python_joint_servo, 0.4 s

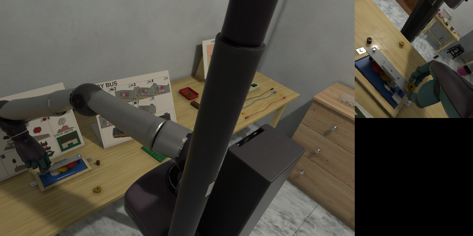R joints -23 86 24 30 -13 101 -160, 537 282 841, -1 0 -100, -97 -25 1, 17, tips 15 32 124, 24 65 125, 6 63 125, -10 43 56, -22 41 51. Torso joints 750. Base. Camera -192 380 1621, 53 -59 -61, -66 -74 14
arm.servo_j([-0.395, 1.502, 0.424, 0.529, -0.233, 1.769, -2.800])
arm.gripper.move(0.017)
arm.move_thumb(0.015, 0.032, 0.124)
arm.move_index(0.024, 0.065, 0.125)
arm.move_middle(0.006, 0.063, 0.125)
arm.move_ring(-0.010, 0.043, 0.056)
arm.move_little(-0.022, 0.041, 0.051)
torso.move(0.750)
base.move(0.000, 0.000, 0.000)

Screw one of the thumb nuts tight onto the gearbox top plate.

arm.servo_j([-0.394, 1.510, 0.424, 0.521, -0.233, 1.771, -2.805])
arm.gripper.move(0.002)
arm.move_thumb(0.016, 0.043, 0.121)
arm.move_index(0.023, 0.058, 0.123)
arm.move_middle(0.006, 0.058, 0.123)
